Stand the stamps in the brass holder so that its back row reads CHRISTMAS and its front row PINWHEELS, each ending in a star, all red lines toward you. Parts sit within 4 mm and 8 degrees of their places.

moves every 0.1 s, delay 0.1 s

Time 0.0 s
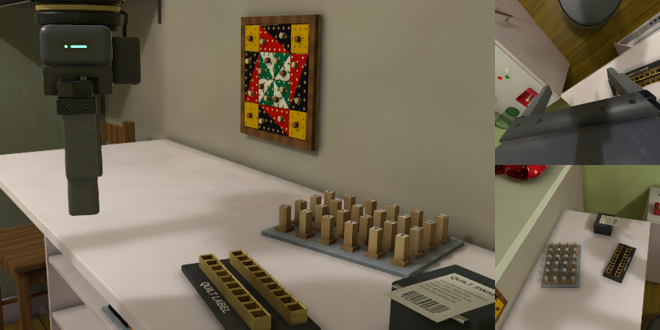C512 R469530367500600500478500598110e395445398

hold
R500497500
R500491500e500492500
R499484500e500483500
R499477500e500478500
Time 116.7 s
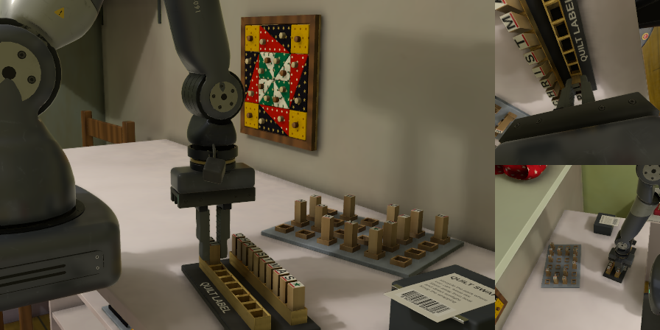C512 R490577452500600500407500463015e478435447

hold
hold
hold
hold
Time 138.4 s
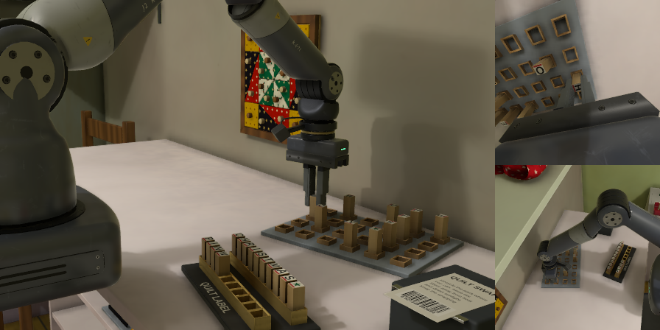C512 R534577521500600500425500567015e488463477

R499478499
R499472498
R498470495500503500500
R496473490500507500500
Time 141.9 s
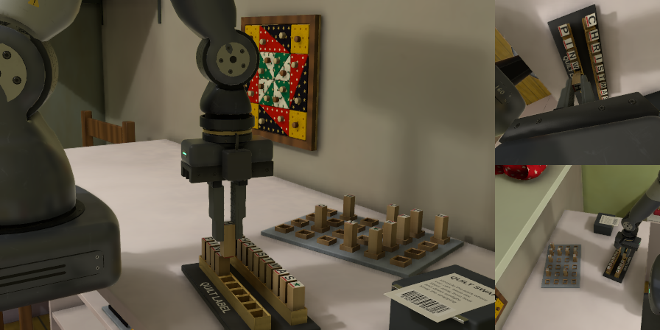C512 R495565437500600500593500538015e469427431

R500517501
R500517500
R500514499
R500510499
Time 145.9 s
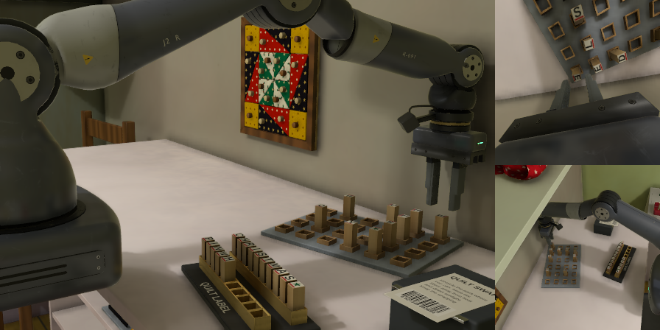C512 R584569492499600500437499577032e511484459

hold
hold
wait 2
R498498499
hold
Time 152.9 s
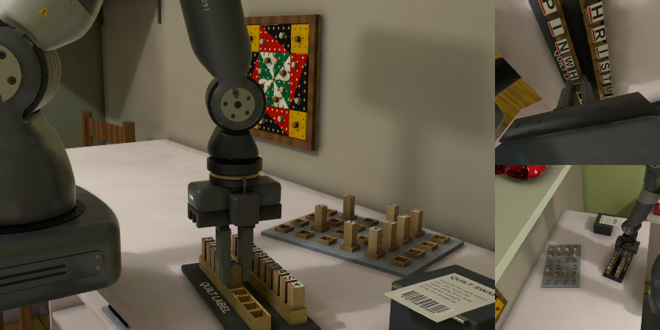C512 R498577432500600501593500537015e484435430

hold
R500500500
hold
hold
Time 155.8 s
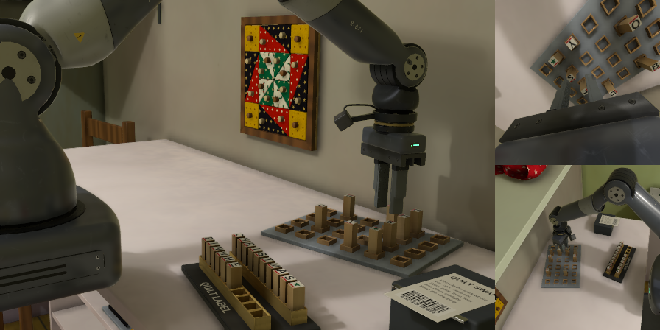C512 R565568490498600500451500587032e502464459

R532499527501474499500
R523499519501481499500
R514499512501488499500
R507498505
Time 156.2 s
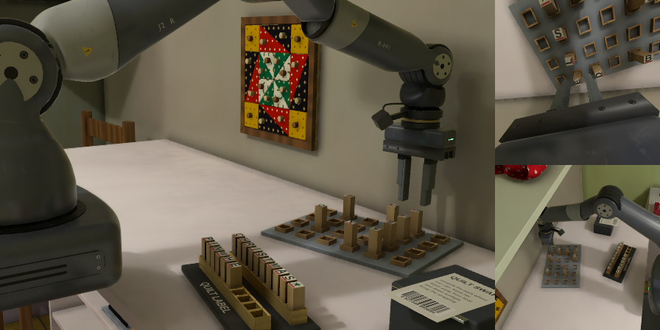C512 R575568499499600500427499569032e506477463

R502499501500498499500
hold
hold
hold
hold
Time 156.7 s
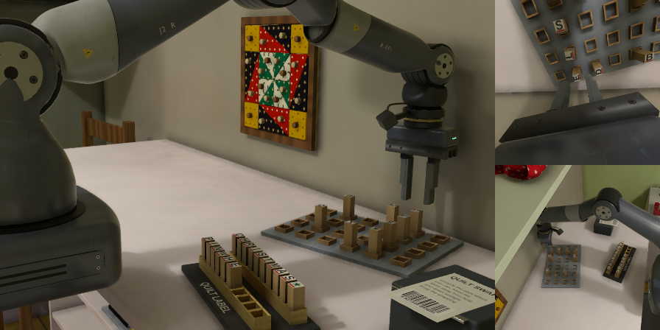C512 R576568499500600500426500567032e506477463

hold
R499498499
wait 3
R500506499
R500513499
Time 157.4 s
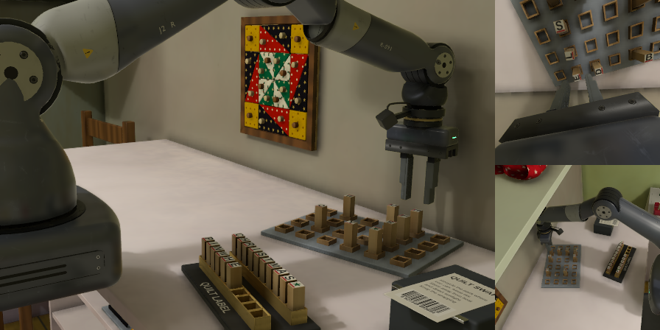C512 R576568499500600500426500567032e507478463

R500518499
R499517499
R499514499
R499510499500499500468
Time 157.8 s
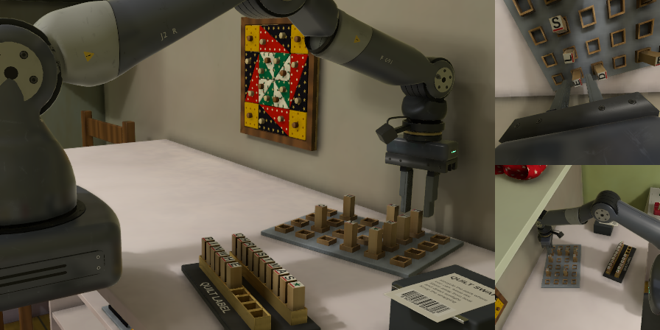C512 R576576499500600500426500567032e508482464

hold
hold
R499499499
R499498499
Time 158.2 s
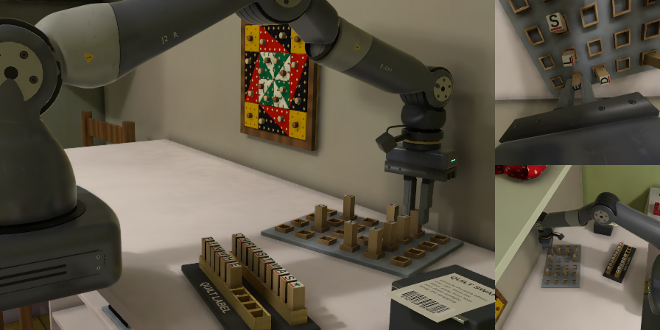C512 R576578499500600500426500567015e508483464

R499493499
R500487499
R500478499
R499472499
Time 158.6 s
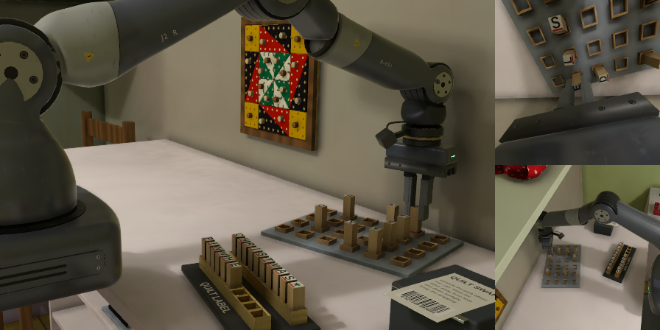C512 R576574499500600500426500567015e507480463

R495470496500499500500
R491473491500496500500
R483482483500492500500
R474491476500489500500
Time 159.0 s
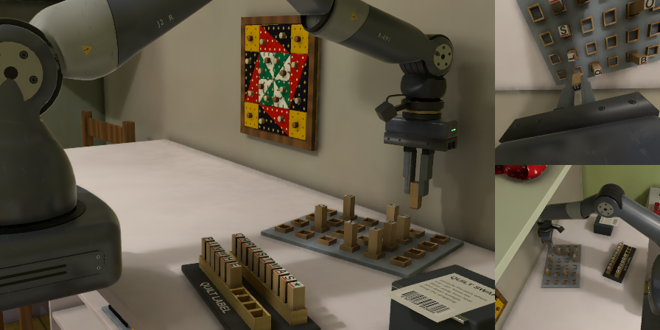C512 R573563496500600500423500564015e503468460

R465497468500485500500
R459498461500482501500
R454498455500481501500
R451499454500481500500
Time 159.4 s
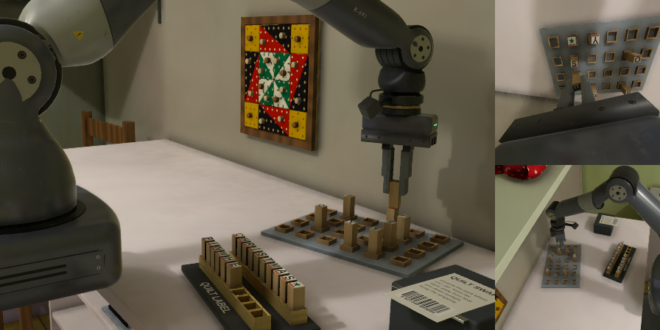C512 R555561479500600501409500541015e495451452

R450500454500481500500
R451500454499481501500
R452500454499481501500
R451500454500481500500
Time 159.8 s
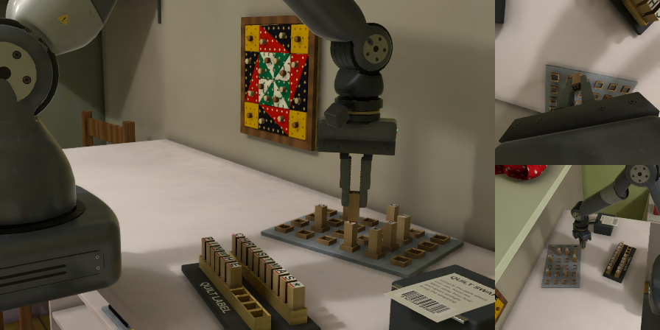C512 R537561462500600500401500517015e484437442

R450501454500481500500
R451503454499481501500
R453504455499481501500
R455504458500481501500
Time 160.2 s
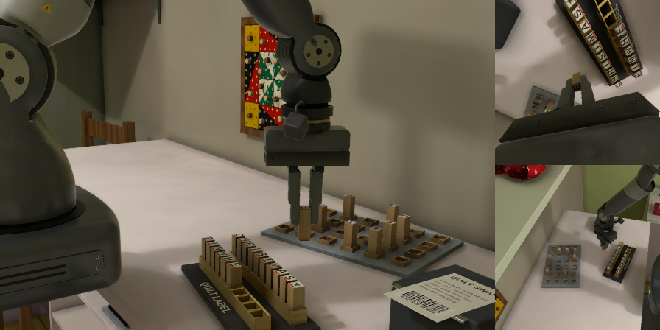C512 R516562443500600501401500489015e475430432

R462503465500483500500
R470503472499486500500
R480502481499491500500
R489501489500495500500
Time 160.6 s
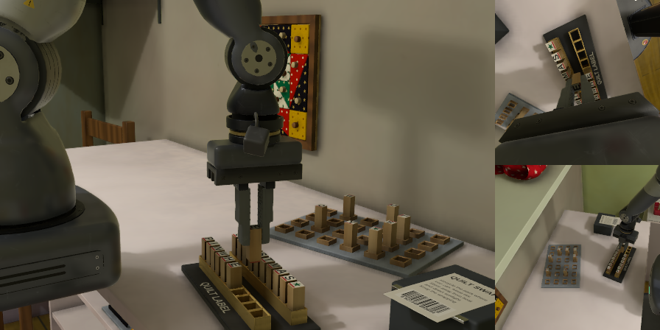C512 R501564429500600501406500466015e470427426

R495501495500497500500
hold
hold
hold
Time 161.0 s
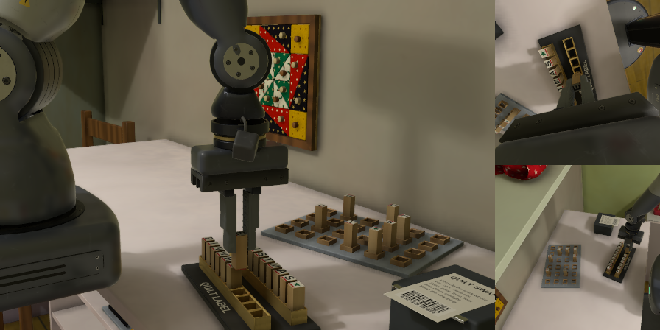C512 R499564427500600501407500463015e470427425

hold
hold
R501500500
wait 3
R499506500
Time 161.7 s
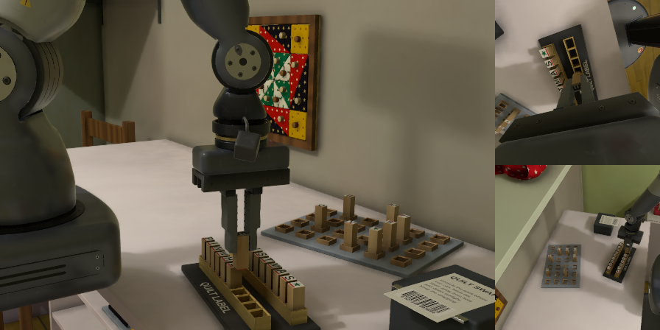C512 R500564427500600501407500463015e470427425

R499513501
R499517501
R500517500
R500514499
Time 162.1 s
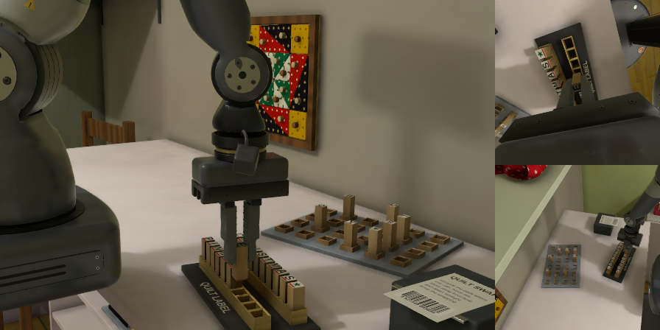C512 R499570427500600500407500463015e478431426

R500510499
R499508500
R499508500
R500508500
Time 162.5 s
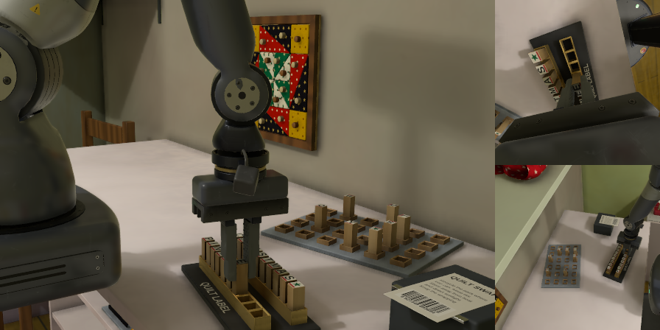C512 R499575427500600501407500463015e483434426

R500507500
hold
hold
hold
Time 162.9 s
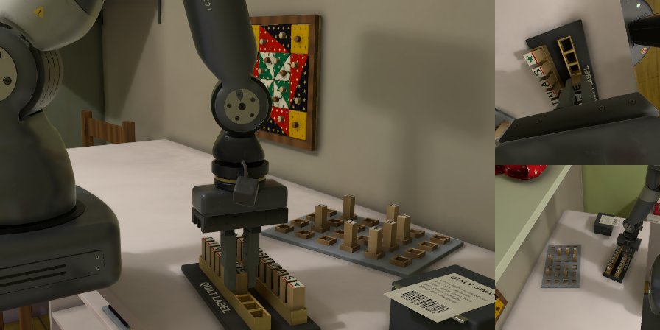C512 R499577427500600500407500463015e485435426

hold
R500500500500500500517
hold
hold
hold
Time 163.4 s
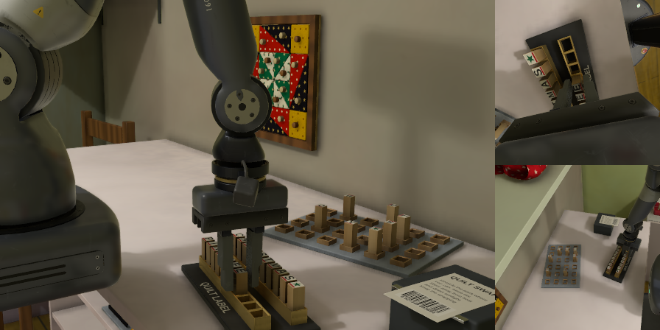C512 R499577427500600500407500463032e485435427

hold
R499500499
R499497499
R500491500
R501484501500501500500
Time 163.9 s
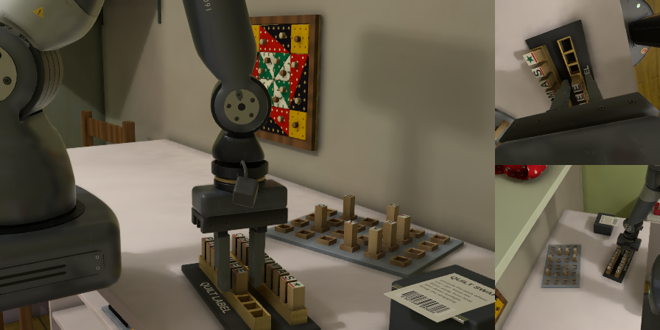C512 R499576427500600500407500463032e483434426

R504479504500503500500
R510481509500506500500
R517488515500510501500
R525495523500515501500
